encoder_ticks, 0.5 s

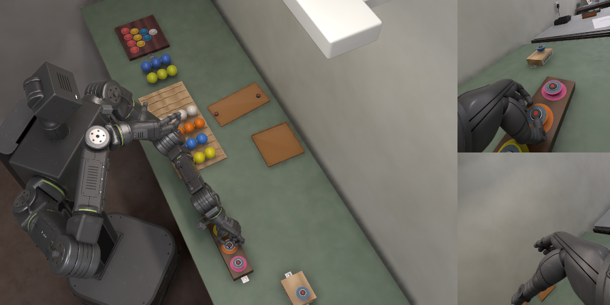R joints 119 29 -68 129 -116 62 -26, 346 111 585, 2 96 -28, 100 -3 -4, 81, tips 13 -10 103, 18 89 104, 3 90 105, -11 90 102, -24 88 86. L joints 30 14 -46 90 10 -64 66, 565 4 39, 6 -38 -92, -98 -17 1, 17, tips 14 -19 90, 14 -60 92, 5 -37 62, -8 -34 55, -17 -32 49. Torso joints 818. Base. Camera 844 -605 1729, -21 48 -85, 94 34 -3
3400,2375,1270,3516,724,2756,1751,81,13,-10,103,18,89,104,3,90,105,-11,90,102,-24,88,86,2391,2202,1525,3068,2162,1318,2798,17,14,-19,90,14,-60,92,5,-37,62,-8,-34,55,-17,-32,49,818,0,0,2048

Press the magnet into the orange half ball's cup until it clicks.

3400,2375,1270,3516,724,2756,1751,81,13,-10,103,18,89,104,3,90,105,-11,90,102,-24,88,86,2366,2208,1520,3109,2142,1299,2813,16,14,-20,90,14,-60,91,5,-37,62,-8,-34,55,-17,-32,50,818,0,0,2048
